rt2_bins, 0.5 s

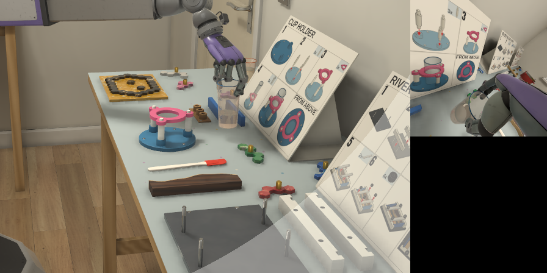R 868 -252 139, 0 0 -100, 72 -69 0, 50, tips 16 13 122, 24 78 123, 6 79 123, -8 29 70, -16 30 61. Base. Camera 818 -1889 659, 0 93 -37, 100 2 4

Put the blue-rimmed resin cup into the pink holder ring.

0 69 114 168 128 128 130 158 128 128 128 128 128 128 128 128 128 128 128 124 127 129 126 128 128 128
